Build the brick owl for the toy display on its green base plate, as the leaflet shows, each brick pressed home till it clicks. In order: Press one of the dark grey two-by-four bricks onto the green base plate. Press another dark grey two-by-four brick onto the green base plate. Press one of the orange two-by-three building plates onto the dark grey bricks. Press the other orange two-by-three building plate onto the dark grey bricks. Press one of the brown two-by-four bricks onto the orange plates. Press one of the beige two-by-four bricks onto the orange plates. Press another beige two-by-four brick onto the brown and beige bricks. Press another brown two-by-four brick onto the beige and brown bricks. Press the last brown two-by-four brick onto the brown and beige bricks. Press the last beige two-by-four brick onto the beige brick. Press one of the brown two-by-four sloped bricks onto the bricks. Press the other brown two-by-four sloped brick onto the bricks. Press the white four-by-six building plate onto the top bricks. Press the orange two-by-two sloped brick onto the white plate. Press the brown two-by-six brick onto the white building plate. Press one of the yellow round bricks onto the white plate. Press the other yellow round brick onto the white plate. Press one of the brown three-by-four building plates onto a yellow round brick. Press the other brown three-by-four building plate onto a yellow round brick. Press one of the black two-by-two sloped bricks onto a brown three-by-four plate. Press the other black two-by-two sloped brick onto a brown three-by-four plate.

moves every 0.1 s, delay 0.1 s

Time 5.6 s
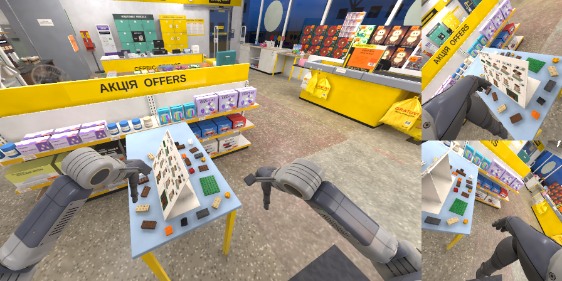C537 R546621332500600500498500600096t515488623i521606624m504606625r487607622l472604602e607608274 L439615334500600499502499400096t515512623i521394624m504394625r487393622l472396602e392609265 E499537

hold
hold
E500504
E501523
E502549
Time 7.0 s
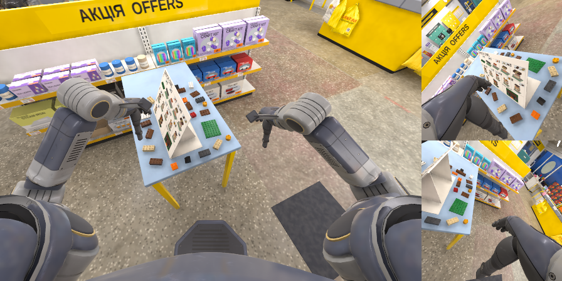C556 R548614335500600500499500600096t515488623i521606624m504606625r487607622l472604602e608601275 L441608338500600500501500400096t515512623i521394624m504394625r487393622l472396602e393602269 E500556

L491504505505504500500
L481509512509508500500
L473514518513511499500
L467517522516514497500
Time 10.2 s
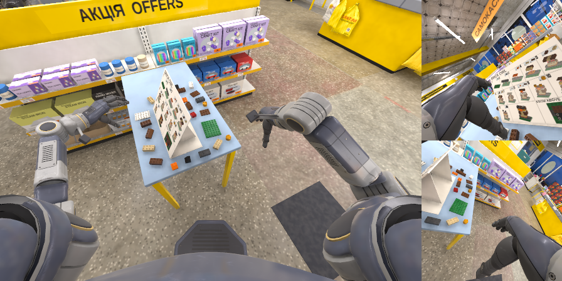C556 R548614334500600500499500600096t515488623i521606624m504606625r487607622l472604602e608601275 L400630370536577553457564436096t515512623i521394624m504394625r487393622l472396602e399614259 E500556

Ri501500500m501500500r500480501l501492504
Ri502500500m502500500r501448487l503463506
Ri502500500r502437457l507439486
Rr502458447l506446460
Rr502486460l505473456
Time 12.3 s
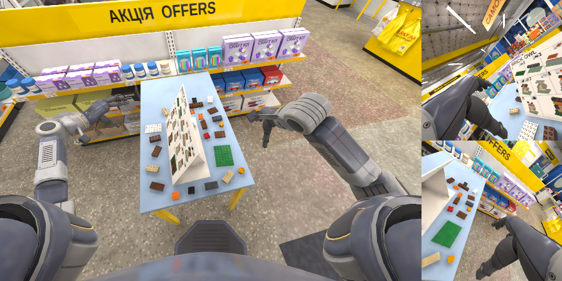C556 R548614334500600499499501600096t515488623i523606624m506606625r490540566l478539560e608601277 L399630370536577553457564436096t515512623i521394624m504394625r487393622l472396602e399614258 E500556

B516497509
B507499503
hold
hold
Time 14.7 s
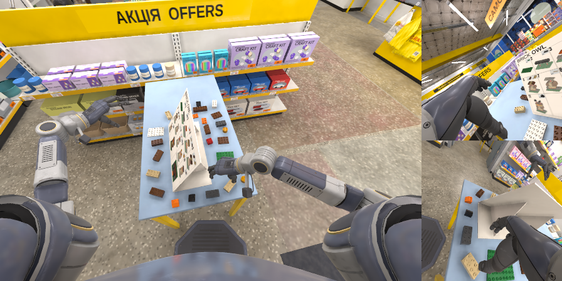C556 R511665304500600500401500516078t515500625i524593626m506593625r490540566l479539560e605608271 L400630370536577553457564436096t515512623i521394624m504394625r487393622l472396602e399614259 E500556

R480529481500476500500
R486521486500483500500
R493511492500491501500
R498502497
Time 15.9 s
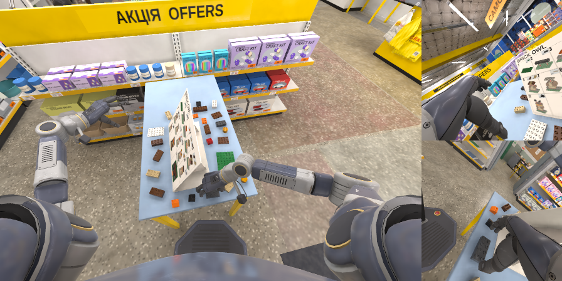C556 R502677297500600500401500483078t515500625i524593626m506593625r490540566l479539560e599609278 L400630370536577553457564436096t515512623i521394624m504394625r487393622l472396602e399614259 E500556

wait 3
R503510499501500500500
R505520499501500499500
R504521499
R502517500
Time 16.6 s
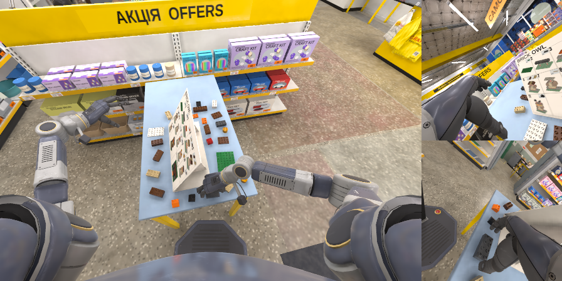C556 R503682297501600500401501483078t515500625i524593626m506593625r490540566l479539560e598611277 L400630370536577553457564436096t515512623i521394624m504394625r487393622l472396602e399614259 E500556

R501510500
hold
hold
hold
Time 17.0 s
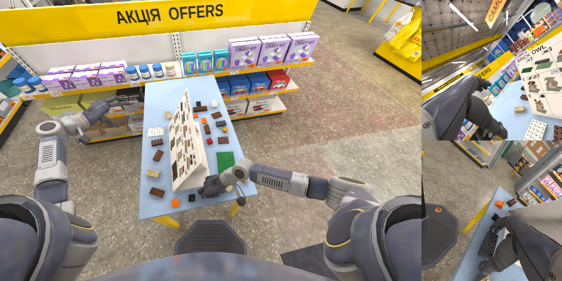C556 R504686297501600500401501483078t515500625i524593626m506593625r490540566l479539560e597612276 L400630370536577553457564436096t515512623i521394624m504394625r487393622l472396602e399614259 E500556

R501500499
R501502499500501501500
R501503499
R501503499
R500504499
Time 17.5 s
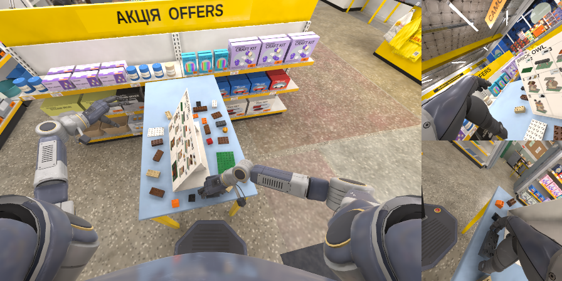C556 R504687297500600500401500484078t515500625i524593626m506593625r490540566l479539560e597613276 L400630370536577553457564436096t515512623i521394624m504394625r487393622l472396602e399614259 E500556

R500504499
R501504499
R501500499500500500500
Rm501502501
hold
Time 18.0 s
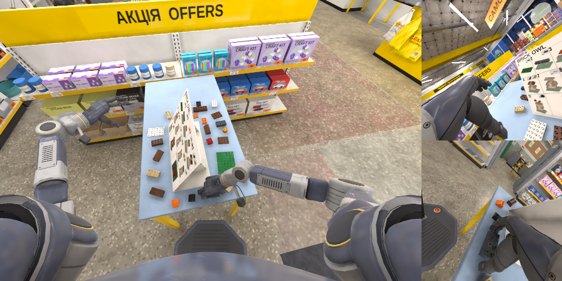C556 R504688297499600500401499484078t515500624i524593626m506593625r490540566l479539560e597613276 L400630370536577553457564436096t515512623i521394624m504394625r487393622l472396602e399614259 E500556

hold
Rm500502500
hold
R500500499500500499500
R500497499500499498500
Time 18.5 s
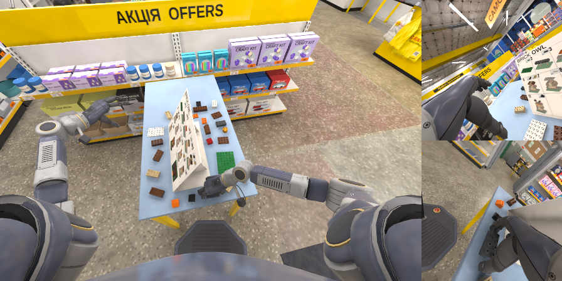C556 R503688297499600500401499484078t515500624i524593626m506593625r490540566l479539560e597613275 L400630370536577553457564436096t515512623i521394624m504394625r487393622l472396602e399614259 E500556

R501494499t500502500i500498500m500498500
R501495499t500505500i500496500m500495500
Ri500496500
Rt500504500i500496500m500495500
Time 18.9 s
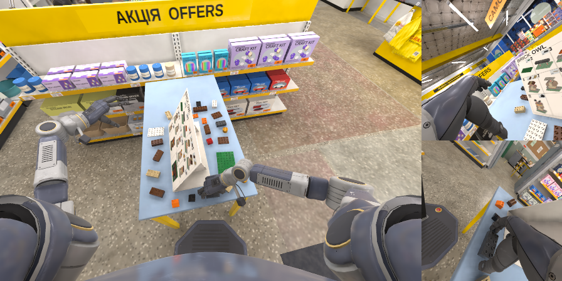C556 R504686297501600500401501483072t515503624i524590626m506591625r490540566l479539560e597612276 L400630370536577553457564436096t515512623i521394624m504394625r487393622l472396602e399614259 E500556

Rt500504500i500496500m500495500
Rt500504500i500496500m500495500
Rt500504500i500495500m500495500
Rt500504500i500495500m500495500
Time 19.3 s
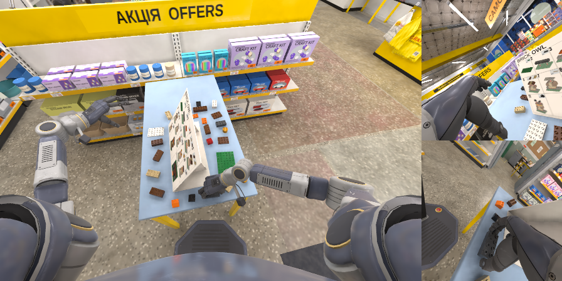C556 R504686297501600500401501483063t515507624i524586626m506585625r490540566l479539560e597612276 L400630370536577553457564436096t515512623i521394624m504394625r487393622l472396602e399614259 E500556

Rt500499500i500495500m500499500
Rt500511500m500496500r500500499l500500499
Rt501526497i499490499m500489498r500500497l500500497
Rt503540492i498484498m500483496l501500497 Li501500500r500516501l500505502
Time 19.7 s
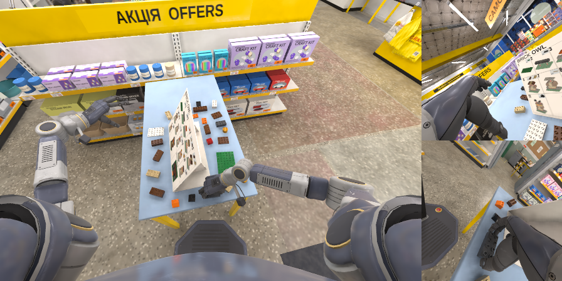C556 R504686297501600500401501483059t515509625i524583626m506583625r490540565l479539559e597612276 L400630370536577553457564436096t515512623i521394624m504394625r487393622l472396602e399614259 E500556

Ri498482498m500482496r500500497 Li502500500m501500500r500544493l502529507
Rt503538491i498479497m499480495r500500497l501501497 Li502500500m502500500r502562465l506558491
Lr503548448l507558463
Rr500500497l500500498 Lr502520457l505533455
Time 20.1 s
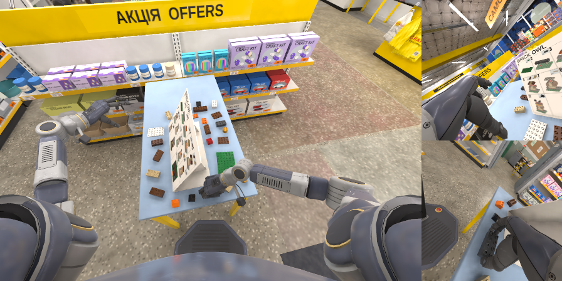C556 R504686297501600500401501483057t515511625i523583625m506583625r490540561l479540555e597612276 L400630370536577553457564436096t515512623i523394624m506394625r489457590l478454594e399614259 E500556

Rr500500497l500500498 Lr501504481l501507467
Lr500500496l500500489
R501498499m500480495r500501497l500501498 Lt500498501i501504501m500502500r500500495l500500495
R501489499 L506507499497496502500t500489501i501514501m500511500
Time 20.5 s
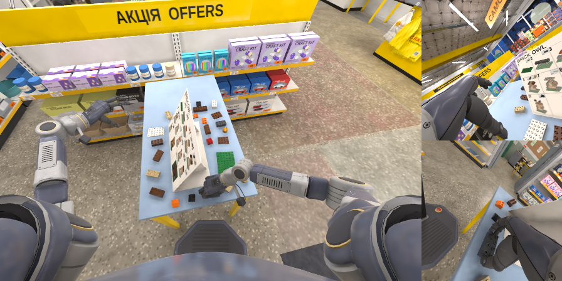C556 R504686297501600500401501483057t515511625i523583625m506583625r490540558l479540553e597612276 L400630370536577553457564436096t515512623i523395625m506394625r490460569l479461562e399614259 E500556

R501478500500501499500 L512517499493490504500t500489501i500514501m500512500
R504477509500510499500r500501499l500501499 L517527499489484506500t500486501i500511500m500512500
R509481522500522500500 L521533499486480507500t500488500i500511500m500512500
R512489529500528500500 L523534500485479506500t500488500i500511500m500512500
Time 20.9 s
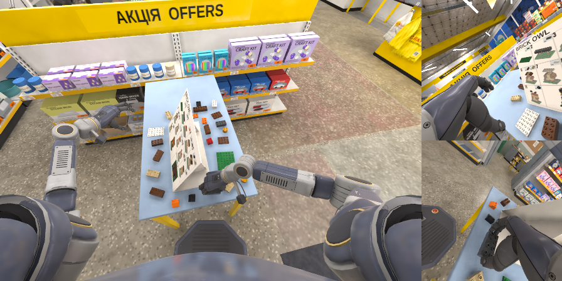C556 R505678300502600500400502495057t515511625i523583625m506583625r490541557l478541552e599610276 L404640370521586547467552421074t515498625i524410626m506407625r490460566l478461560e403618254 E500556

R512496530500529500500r499501499 L522533501485480505500t500488500i500510500m500512500
R511499530500529500500 L521533501485480503500t500496500i500501500m500502500
R512500531501530500500 L521535502484480502500t501485498i499506499m500506498r500500498l501499498
R512500532501531500500 L520537502483479501500t500498500i500502500m500503500r500501500l501500500
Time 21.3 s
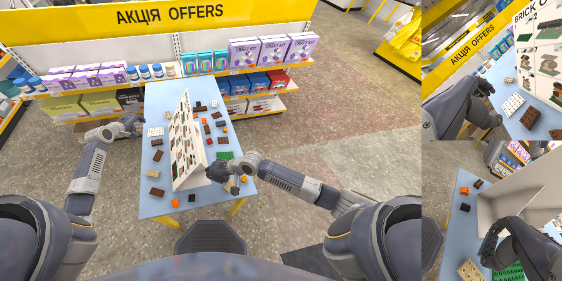C556 R510676316501600499410502544057t515511625i523583625m506583625r490542556l478542551e599617265 L414658370503596526494527404050t515485624i524420625m506419625r490460566l478461559e410623254 E500556

R513500534500533500500 L518537501483478500500t500495500i500505500m500505500r500501500
R513500535500534500500 L516534500485479500500t499504501i501499500m500501501r500500501e513500526
R513500535501535500500 L513528500488483499500i500499500
R512500535501534500500 L509519501492488499500
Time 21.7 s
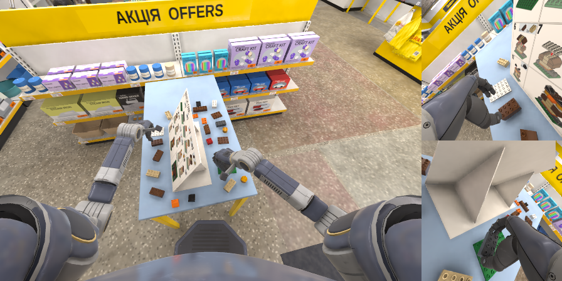C556 R515676330500600498439502579057t515511625i523583625m506583625r490542556l478542551e590624258 L421672370499600506521506402044t515482625i524423625m506423625r490460566l479461560e416625262 E500556

R512500533501533500500 L504508500496494499500
R511500529501529499500 L501501499
R509500522500523499500
R506500516500516500500
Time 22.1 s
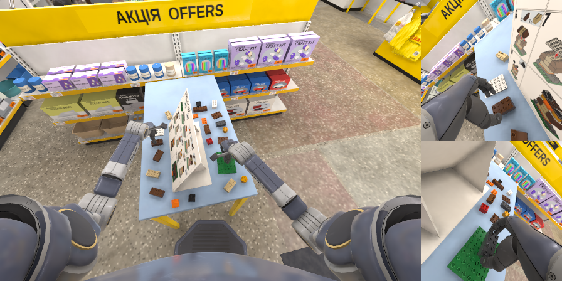C556 R521676345500600498485502599057t515511625i523583625m506583625r490542556l478542551e576630259 L423676370500600500529500404046t515484625i524422625m506423625r490460566l479461560e418624266 E500556

R503499508501508500500
hold
hold
hold
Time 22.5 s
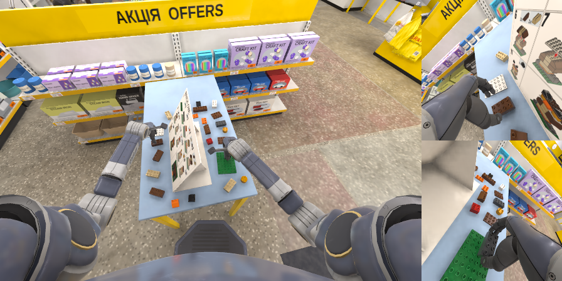C556 R521676347500600499492501600057t515511625i523583625m506583625r490542556l478542551e575630261 L423675370500600500529500404046t515484625i524422625m506423625r490460566l479461560e417624266 E500556

L500499499
R500500499
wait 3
R498506499501500500500
R496513498501499500500e500500501
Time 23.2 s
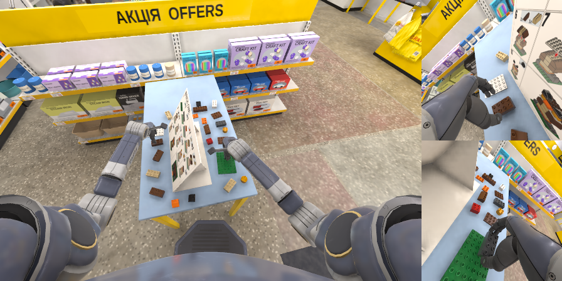C556 R521678347500600499492501600057t515511625i523583625m506583625r490542556l478542551e574630261 L423675370500600500529500404046t515484625i524422625m506423625r490460566l479461560e417624266 E500556

R497515498t502538491i499480497r500501500
R500512499
R500508499
R500505499
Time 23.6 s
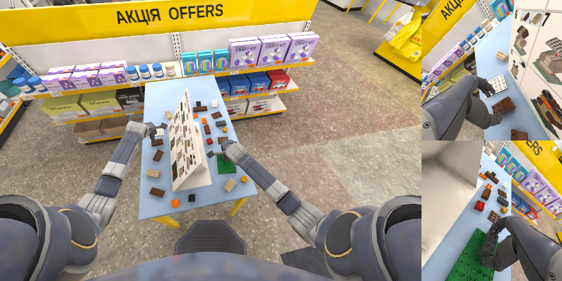C556 R520683347500600500491500600057t515511625i524583625m506583625r490543556l478542551e574630261 L423675370500600500529500404046t515484625i524422625m506423625r490460566l479461560e417624266 E500556

R501501499
hold
R501500500
R500500501
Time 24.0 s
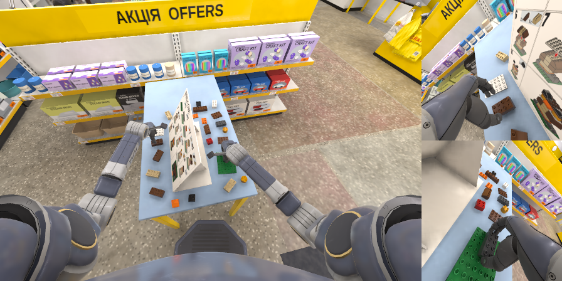C556 R520684347500600500491500600057t514511625i524583625m506583625r490543556l478542551e574630261 L423675370500600500529500404046t515484625i524422625m506423625r490460566l479461560e417624266 E500556

R499500500
R499500498
R500502497
R501504498
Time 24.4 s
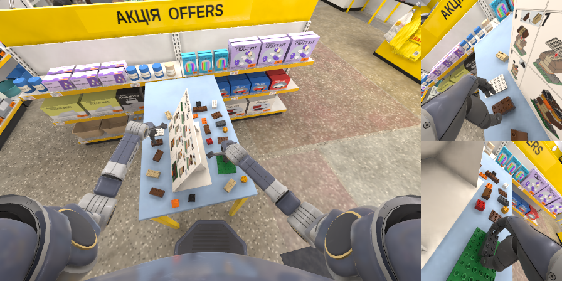C556 R520684347500600500491500600057t514511625i524583625m506583625r490543556l478542551e574630261 L423675370500600500529500404046t515484625i524422625m506423625r490460566l479461560e417624266 E500556

R502506498
R502508497
R502511497
R502512497
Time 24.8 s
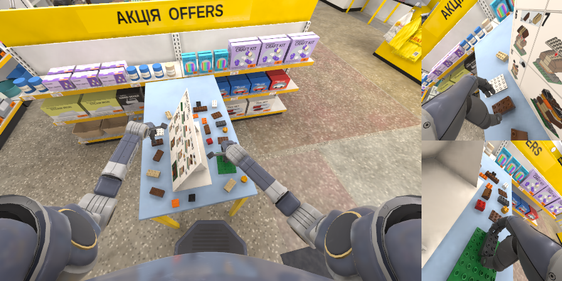C556 R520685348500600501491499600057t514511625i524583625m506583625r490543556l478542551e574631261 L423675370500600500529500404046t515484625i524422625m506423625r490460566l479461560e418624267 E500556

R502512497
hold
hold
R502511496498500499500
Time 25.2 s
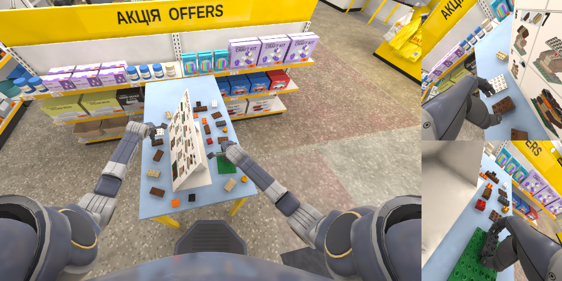C556 R520685348500600501491499600057t514510625i524582625m506583625r490543556l478542551e574631261 L423675371500600500529500404046t515484625i524422625m506423625r490460566l479461560e418624267 E500556

R502513496
hold
hold
R502509496t502530494i499485498m500485497
R501505497t501510500i500495500m500495500
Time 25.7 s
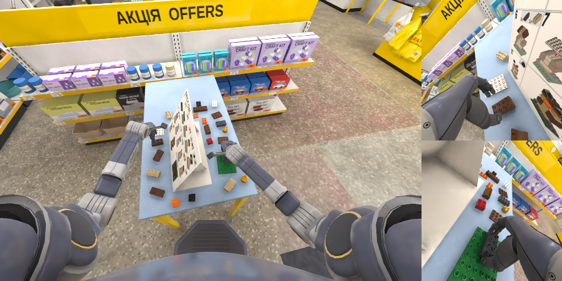C556 R520685348500600500491500600057t514511624i524583625m506583625r490543556l478542551e574631261 L423675371500600500529500404046t515484625i524422625m506423625r490460566l479461560e418624267 E500556

R501501497499499500500t500499500i500501500m500500501
R500498498t500498500i500502500m500502500
R500498498t500497500i500503500m500503500
R500497498501499500500t500496500i500504500m500504500
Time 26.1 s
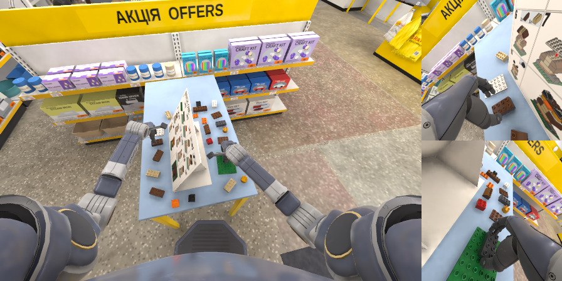C556 R520684347500600499490501600063t514508624i524586625m506586625r490543556l478542551e574630260 L423675370500600500529500404046t515484625i524422625m506423625r490460566l479461560e417624266 E500556

R500493499t500491500i500508500m500508500r500499502l500499501
R501489499t500494500i500505500m500505500r500498506l501498505
R501488499t500497500r500499504l500499504e504497504
R501490499t500504500i500495500m500495500r500499508l501499507
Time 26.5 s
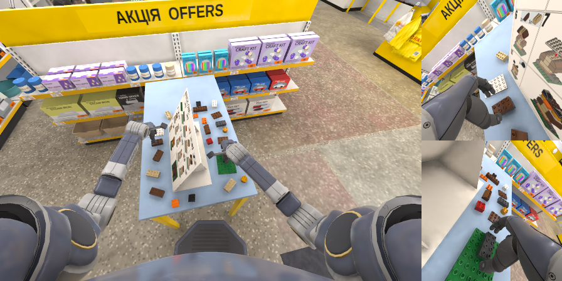C556 R520681347500600500489500599076t514501625i524592625m506592625r490541561l478540555e574630260 L423675370500600500529500404046t515484625i524422625m506423625r490460566l479461560e418624266 E500556

R501493499t501511500i500487500m500488500
Rt501511500m500488500
Rt500511500i500488500m500488500
R500500499t500510500i500495500
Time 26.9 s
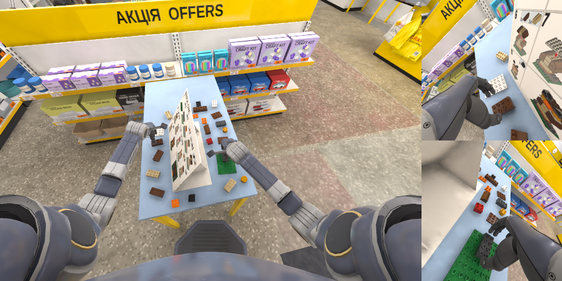C556 R520679347500600500490500599052t515512625i524579625m506579626r490541566l479539560e575630261 L423675370500600500529500404046t515484625i524422625m506423625r490460566l479461560e417624266 E500556

Rt500510500i500495500m500494500
R500501499t500499500i500499500m500499500
Rt500507498i499493499m500494498r500500499l500500499
Rt500502500i500497500m500498500r500499500
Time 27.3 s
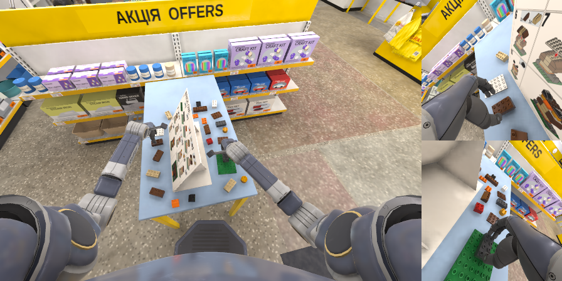C556 R520679347500600500489500599040t515518624i524574625m506573625r490541566l479539560e575630261 L423675370500600500529500404046t515484625i524422625m506423625r490460566l479461560e417624266 E500556

R501501499t500509499i500497500m500496499r500500499
Rt501517496i499493499m500492498r500500497l500500497
Rt500502500i500499500m500499500r500501500l500500501
R500500499t500495501i500502500m500503501r500500501
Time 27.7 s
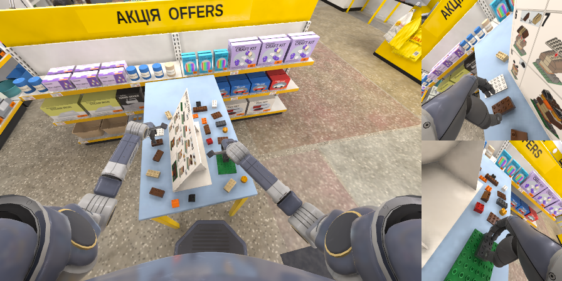C556 R520680347500600500489500599019t516532622i523567625m506566624r490540564l478539558e575630261 L423675370500600500529500404046t515484625i524422625m506423625r490460566l479461560e417624266 E500556

R500501499l500500502
hold
Rl501500500
R501501499
R501504498
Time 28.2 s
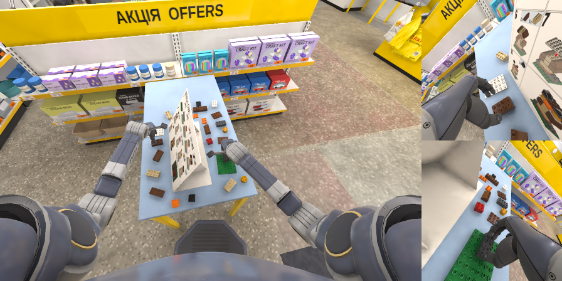C556 R520680347500600500489500599033t515523624i524571625m506571625r490540566l478539560e575630261 L423675370500600500529500404046t515484625i524422625m506423625r490460566l479461560e417624266 E500556

R501508497499501500500t500499500
R501511497
R502514496i500500501
R502516495497500499500t500501500i500502501m500501501
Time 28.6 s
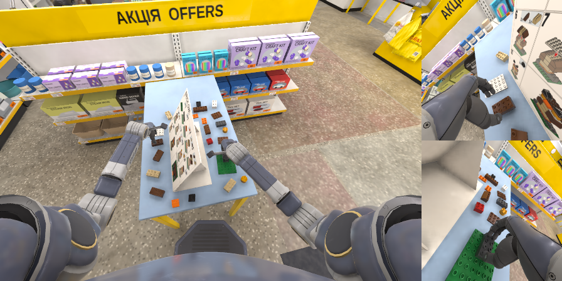C556 R520681348499600502490498599034t515521624i523571624m506571624r490540566l479539560e574631260 L423676370500600500529500404046t515484625i524422625m506423625r490460566l479461560e418624267 E500556

R502518495t500506499i500500501m500499500r500500499l500500499
Rt501511498i500498500m500497500r500500497l500500497
Rt501512498
Ri500497500m500497500r500500497l501500497
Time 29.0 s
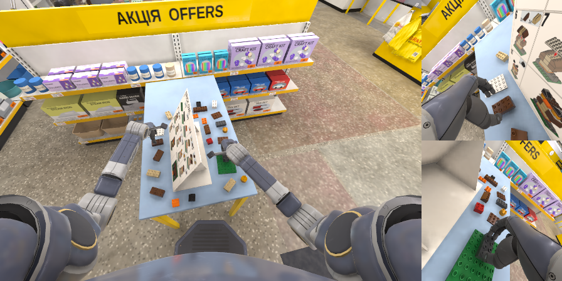C556 R520681348499600503490497599034t515521624i523571624m506570624r490540564l479539558e574631261 L423676371500600500529500404046t515484625i524422625m506423625r490460566l479461560e418624268 E500556

Rr500500497l501501498
R502517495t501511498l501501498
R502513496t501510498i500497500r500500497l500500498
R502507497497500499500t501509499i500498501m500501500l500500498 L500501501
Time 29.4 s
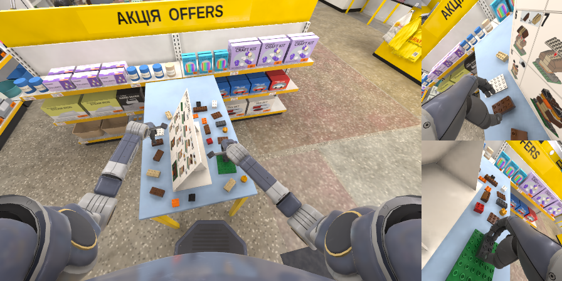C556 R520681348499600502490498599032t515522624i523572624m506568624r490540561l479540555e574631261 L423675371500600500529500404046t515484625i524422625m506423625r490460566l479461560e418624268 E500556

R501502498t501508499r500501497l500500498
R501498499t501507499r500500498
R500497499t501504499i500499500m500502500r500500501l500500501
Rt501498500i500501500m500504501r500498503l500499504
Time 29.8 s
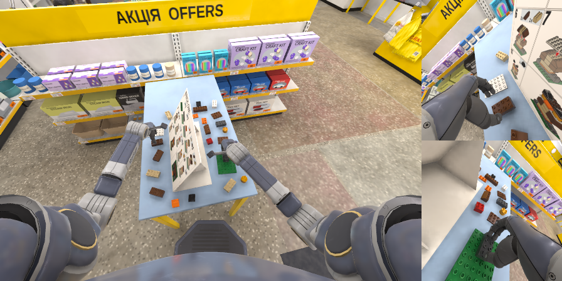C556 R520680347500600500490500600029t515525624i524571625m506568624r490541558l479540553e574631260 L423676370500600500529500404046t515484625i524422625m506423625r490460566l479461560e417624267 E500556

Rt500492501i500503500m500505501r500500506l500499503
R501499499t500492501
Rl500500502
R501498499r500500502
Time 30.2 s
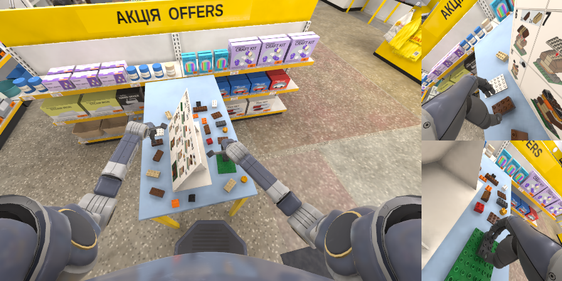C556 R520680347500600500490500599036t515522624i523573625m506573625r490540563l478539556e574630260 L423676370500600500529500404046t515484625i524422625m506423625r490460566l479461560e417624266 E500556

R500491499r500500502
R500483499l501500502e505497505
R501481499e506497507
R501483499e504498506
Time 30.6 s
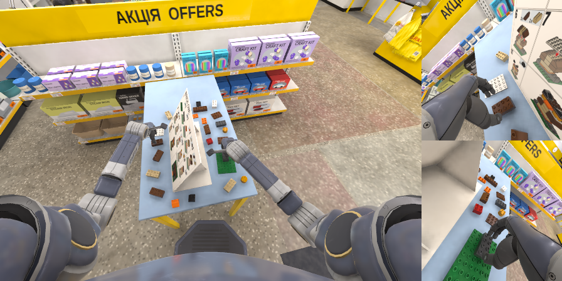C556 R520675347500600500490500599039t515519624i523573625m506574625r490540566l479539559e576630262 L423676370500600500529500404046t515484625i524422625m506423625r490460566l479461560e418624266 E500556

R501490499e502498504
R500496499
hold
hold
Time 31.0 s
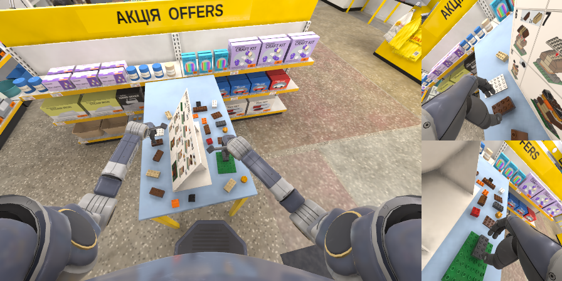C556 R520671347500600500490500599039t515519624i523573625m506574625r490540566l479539559e576629263 L423676370500600500529500404046t515484625i524422625m506423625r490460566l479461560e417624266 E500556

hold
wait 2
L501506497
L501514495499500500500
L500518495
